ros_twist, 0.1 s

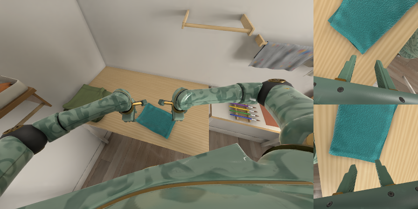R 376 -187 929, 19 1 -98, 95 -23 19, 41. L 429 32 927, 17 -13 -98, -95 22 -20, 42. Base. Head -14 54. Camera 108 -19 1459, 56 -14 -81, -25 -97 0

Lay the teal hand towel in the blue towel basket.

right_twist: {linear: {x: 0.068, y: -0.050, z: 0.012}, angular: {x: 0.10, y: 0.10, z: 0.35}}
right_gripper: {position: 0.041}
left_twist: {linear: {x: -0.013, y: -0.011, z: 0.007}, angular: {x: -0.01, y: 0.16, z: 0.35}}
left_gripper: {position: 0.042}
cmd_vel: {linear: {x: 0.000, y: 0.000}, angular: {z: 0.00}}
head: {pan: 0.00, tilt: 0.00}
